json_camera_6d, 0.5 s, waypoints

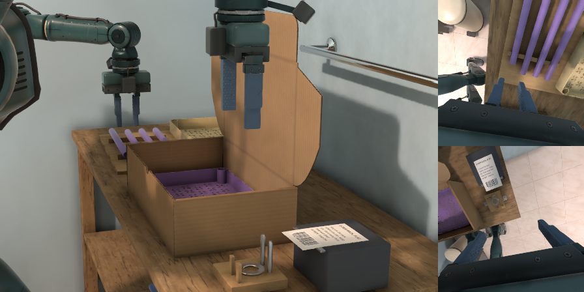R 28 -49 949, -1 97 26, 24 25 -94, 110. L -223 -61 1689, 0 97 25, 96 -7 27, 29. Base. Camera 493, 0 -97 -26
{"right": {"position": [0.028, -0.049, 0.949], "rotation": [0.971, -0.057, 0.232, 0.239, 0.251, -0.938], "gripper": 0.110}, "left": {"position": [-0.223, -0.061, 1.689], "rotation": [-0.283, -0.237, 0.929, 0.959, -0.069, 0.275], "gripper": 0.029}, "base": [0.000, 0.000, 0.000]}

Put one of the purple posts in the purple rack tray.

{"right": {"position": [0.029, -0.049, 0.949], "rotation": [0.971, -0.056, 0.232, 0.239, 0.250, -0.938], "gripper": 0.110}, "left": {"position": [-0.241, -0.071, 1.736], "rotation": [-0.283, -0.247, 0.927, 0.959, -0.076, 0.273], "gripper": 0.029}, "base": [0.000, 0.000, 0.000]}
